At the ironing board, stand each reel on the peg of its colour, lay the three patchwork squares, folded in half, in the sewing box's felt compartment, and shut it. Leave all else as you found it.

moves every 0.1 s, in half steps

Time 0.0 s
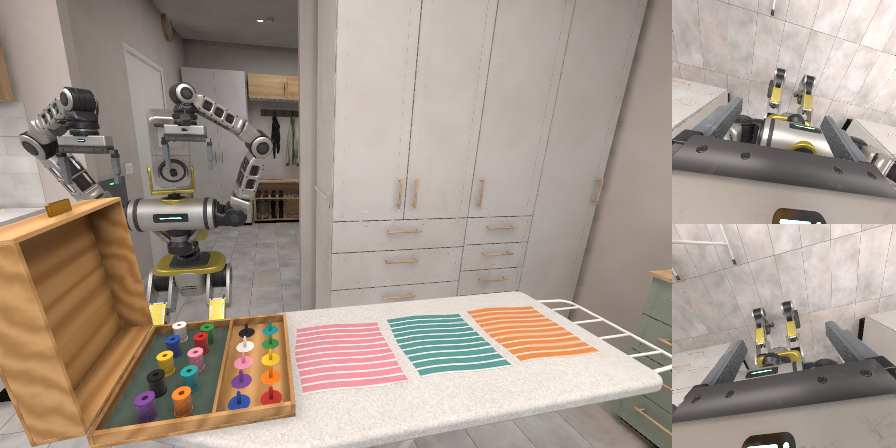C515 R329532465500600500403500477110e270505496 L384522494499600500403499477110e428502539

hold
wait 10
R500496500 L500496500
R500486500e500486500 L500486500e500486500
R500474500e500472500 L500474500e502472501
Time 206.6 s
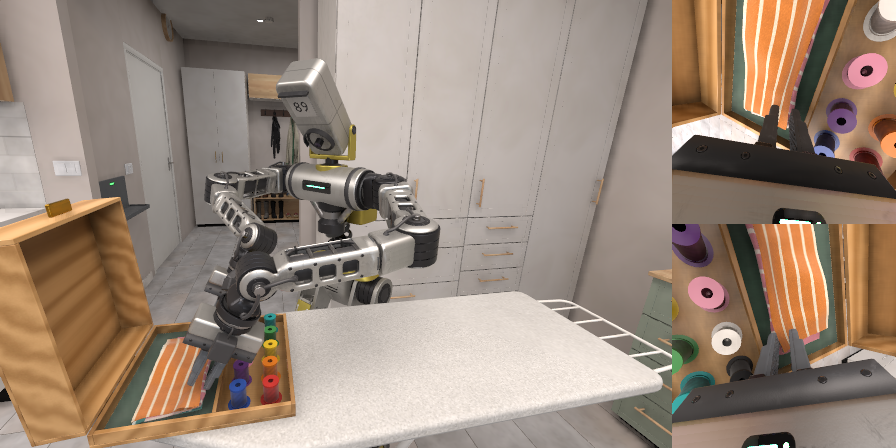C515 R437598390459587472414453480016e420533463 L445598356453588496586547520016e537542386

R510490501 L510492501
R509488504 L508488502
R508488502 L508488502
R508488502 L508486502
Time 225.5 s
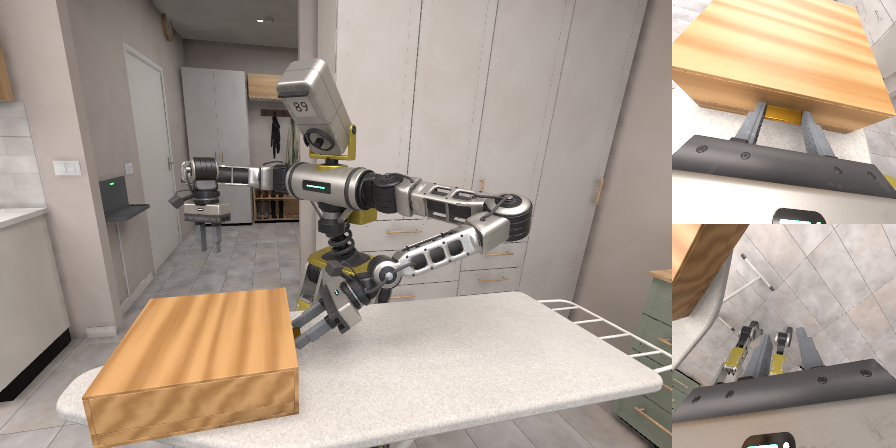C515 R416573445502600492404504529035e379528512 L482593383420557482477500597058e591535408

hold
L503502501
hold
L500500500
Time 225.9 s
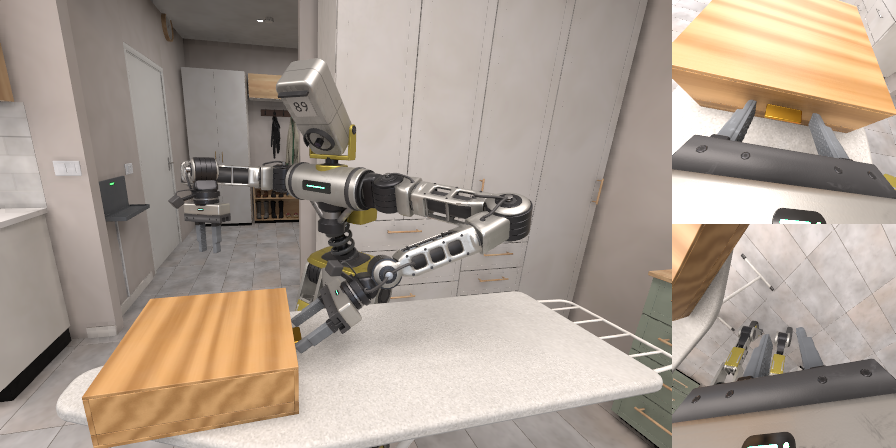C515 R416573445502600492404504529035e379528512 L482593383420557482477500597075e591535408

hold
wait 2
L508494502
L515490502
L518488503
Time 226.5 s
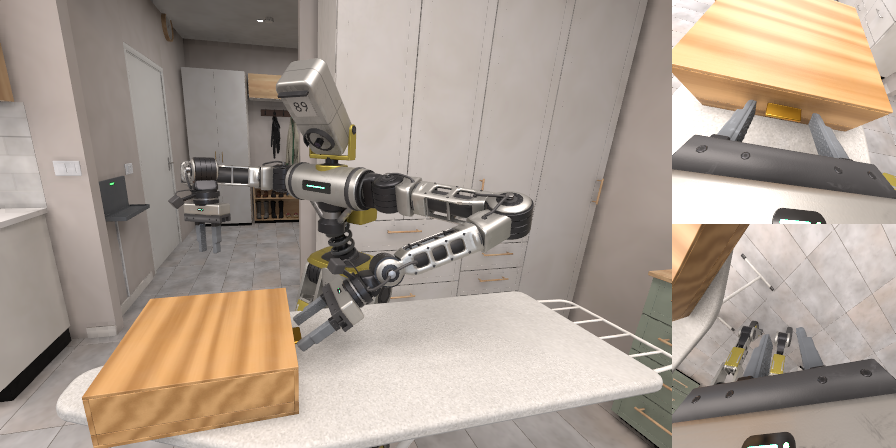C515 R416573445502600492404504529035e379528512 L484592384420558482477500597075e593534410

L516486504
L516484504
L515482502501502497535
L514478501503502493500
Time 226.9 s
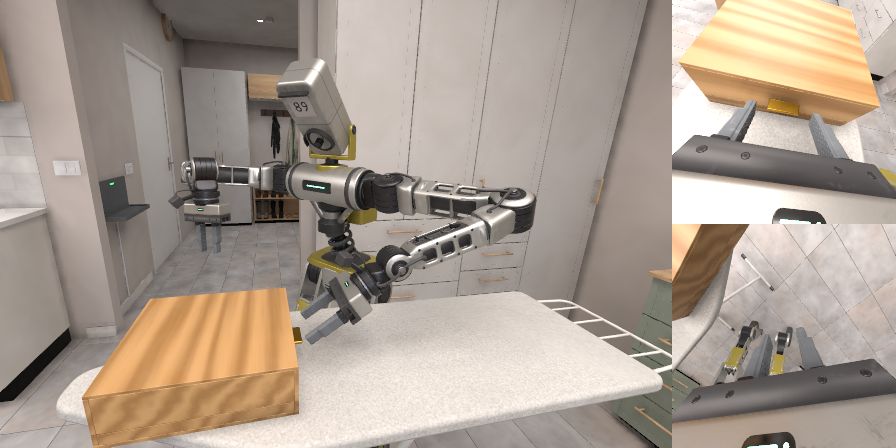C515 R416573445502600492404504529035e379528512 L487588385421558482478500598079e596532414

L513472502503500489500
L510468501502500485500
L510464501502500485500
L512464500503500486500
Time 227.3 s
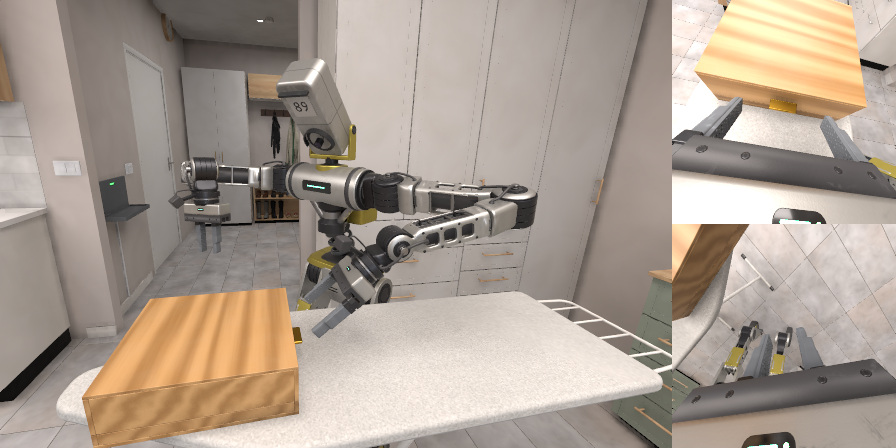C515 R416573445502600492404504529035e379528512 L490581385427566484478500598110e597531416

L512464500503500486500
L509464499503500486500
L507464500502500485500
L509464499502500485500
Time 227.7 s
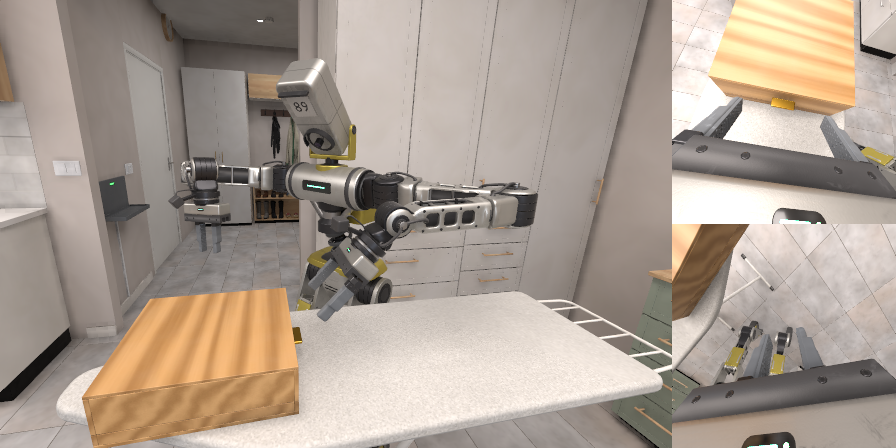C515 R416573445502600492404504529035e379528512 L492574385433573485478500598110e597531415

L511466498505500485500
L509468499505500485500
L507472500503500486500
L505480501
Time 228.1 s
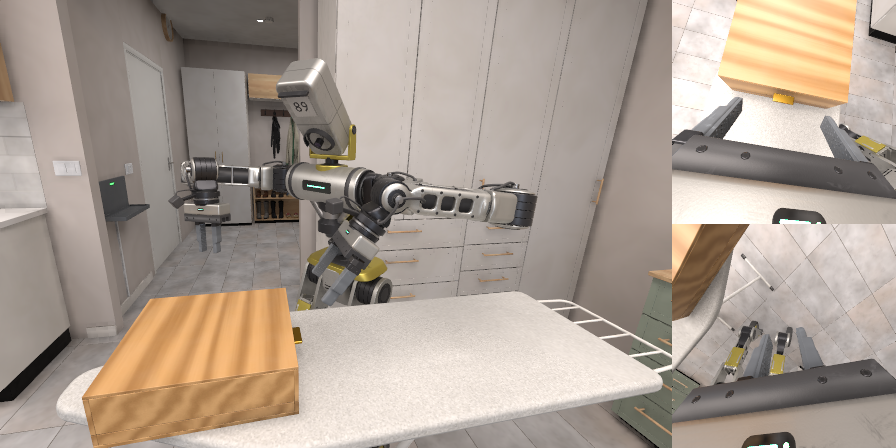C515 R416573445502600492404504529035e379528512 L494567385442581487478499598110e594531412

L503488501
L502496499499500498500
hold
L499500498500500500500
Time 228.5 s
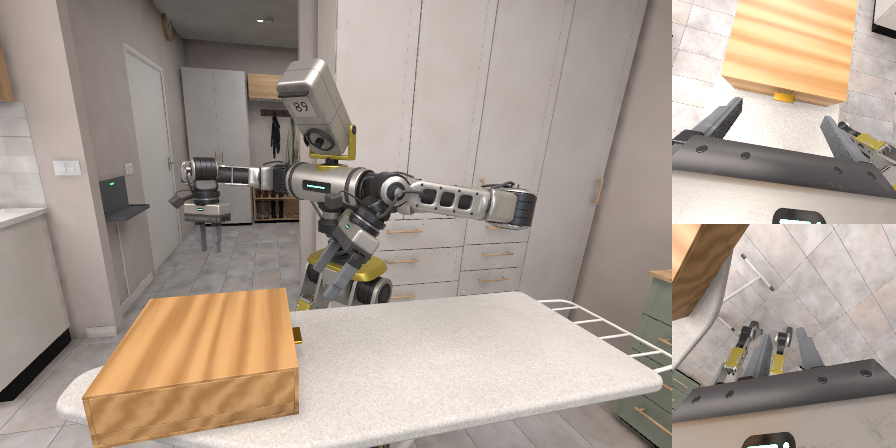C515 R416573445502600492404504529035e379528512 L495564385445582487478500598110e594531411

L500500500
hold
hold
hold
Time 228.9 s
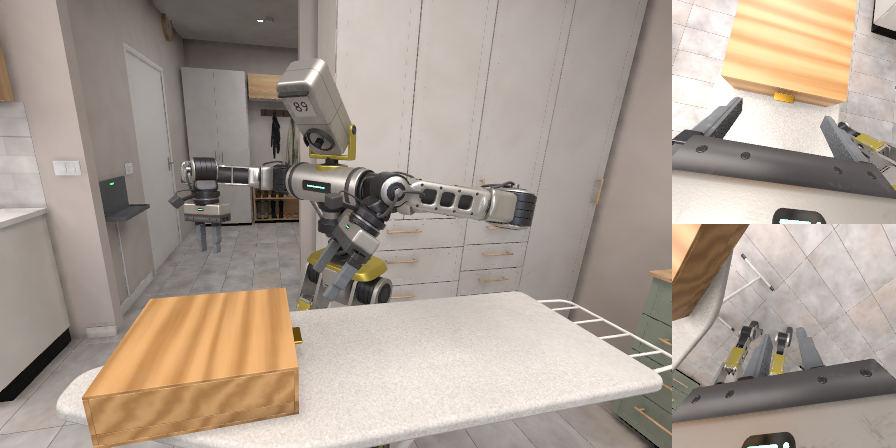C515 R416573445502600492404504529035e379528512 L495564385444582487478500598110e594531411

hold
hold
hold
hold
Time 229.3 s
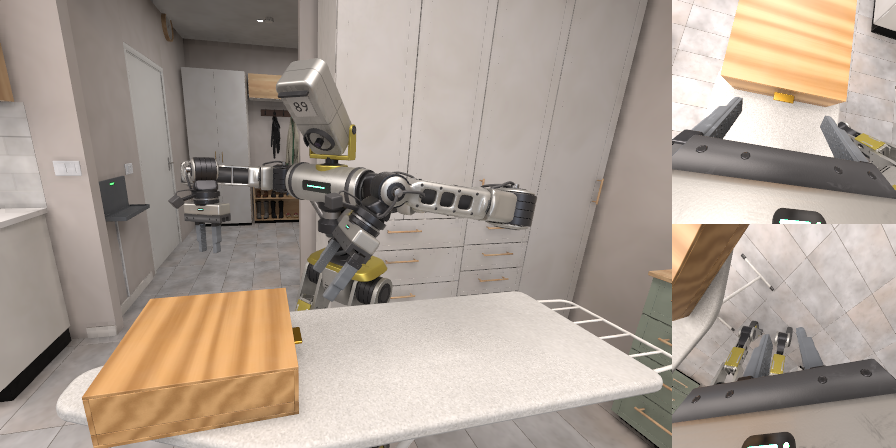C515 R416573445502600492404504529035e379528512 L495564385444582488478500598110e594531411

done
